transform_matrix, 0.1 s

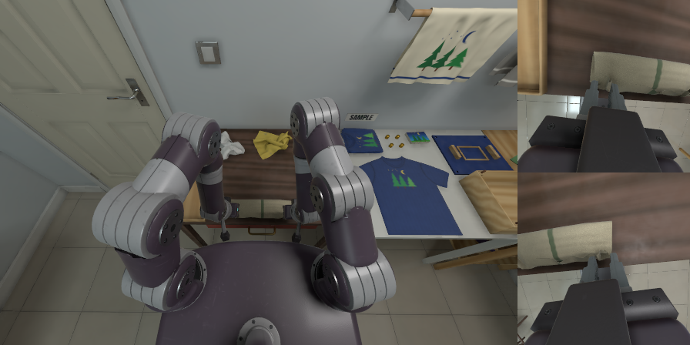R 315 -128 844, 35 8 -93, 4 -100 -7, 24. L 324 110 845, 36 -10 -93, -7 -99 8, 21. Base. Head 0 57. Camera 12 0 1616, 54 0 -84, 0 -100 0
right matrix: 0.937 0.036 0.348 0.315 0.009 -0.997 0.078 -0.128 0.350 -0.070 -0.934 0.844; gripper: 0.024
left matrix: 0.932 -0.067 0.357 0.324 -0.032 -0.994 -0.101 0.110 0.362 0.082 -0.929 0.845; gripper: 0.021
base: 0.000 0.000 0.000
head: 0.002 1.001

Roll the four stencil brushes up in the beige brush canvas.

right matrix: 0.926 0.016 0.377 0.303 -0.027 -0.993 0.111 -0.116 0.377 -0.113 -0.919 0.833; gripper: 0.021
left matrix: 0.921 -0.049 0.386 0.311 0.001 -0.992 -0.128 0.104 0.390 0.119 -0.913 0.834
